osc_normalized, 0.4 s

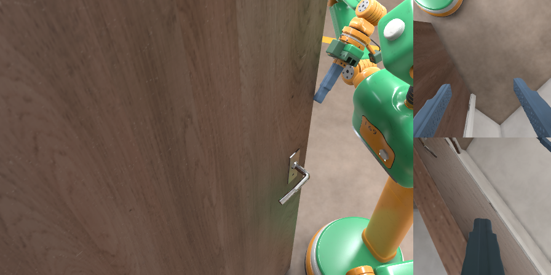R 247 -106 1291, 76 35 -55, 5 81 58, 0. L 413 313 1069, 0 0 -100, 0 100 0, 80. Camera 722 488 2240, -16 -54 -83, -90 42 -9

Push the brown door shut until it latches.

[0.129, -0.268, 0.012, -0.091, -0.054, -0.218, 0.99, -0.003, 0.008, -0.002, 0.000, 0.000, 0.000, -1.00]
